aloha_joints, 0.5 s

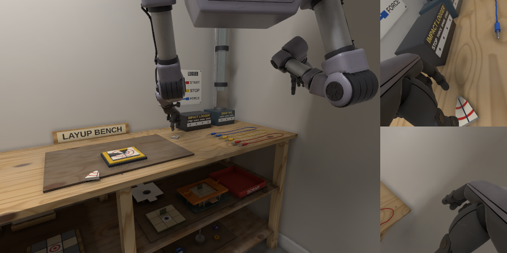R joints -24 12 139 -31 -81 52, 329 -400 293, 20 -20 -96, 64 -71 28, 96, tips 15 -12 123, 26 105 124, 5 106 125, -16 106 122, -40 102 103. L joints 16 -7 73 11 -55 -29, 561 170 64, 1 -1 -100, -90 43 -1, 28, tips 14 -16 124, 23 -76 126, 5 -43 74, -11 -40 66, -27 -38 59. Torso joints 751. Base. Camera -588 184 338, 97 -8 -23, -9 -100 0
[0.271, -0.117, 1.280, 0.195, -0.957, -0.510, 0.29, 0.014, -0.016, 0.124, 0.023, -0.076, 0.126, 0.005, -0.043, 0.074, -0.011, -0.040, 0.066, -0.027, -0.038, 0.059, -0.419, 0.210, 2.426, -0.538, -1.416, 0.902, 1.00, 0.015, -0.012, 0.123, 0.026, 0.105, 0.124, 0.005, 0.106, 0.125, -0.016, 0.106, 0.122, -0.040, 0.102, 0.103, 0.751, 0.000, 0.000, 0.000]

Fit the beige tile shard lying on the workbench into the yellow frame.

[0.271, -0.118, 1.280, 0.193, -0.957, -0.510, 0.30, 0.015, -0.016, 0.124, 0.023, -0.076, 0.125, 0.005, -0.043, 0.074, -0.012, -0.041, 0.066, -0.027, -0.037, 0.059, -0.419, 0.211, 2.427, -0.537, -1.416, 0.903, 1.00, 0.015, -0.012, 0.123, 0.026, 0.105, 0.124, 0.005, 0.106, 0.125, -0.016, 0.106, 0.122, -0.040, 0.102, 0.103, 0.751, 0.000, -0.002, 0.000]
